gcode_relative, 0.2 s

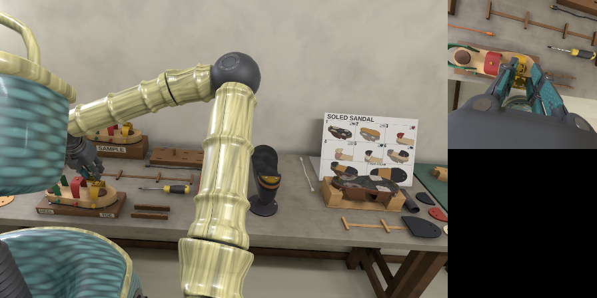R 646 132 175, 39 -7 -92, -17 -99 1, 27. Base. Camera -153 -215 787, 84 -9 -53, -6 -100 7

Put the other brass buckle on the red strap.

G91 G1 X2.2 Y37.8 Z-4.7 A0.1 B0.0 C2.5 S0.0
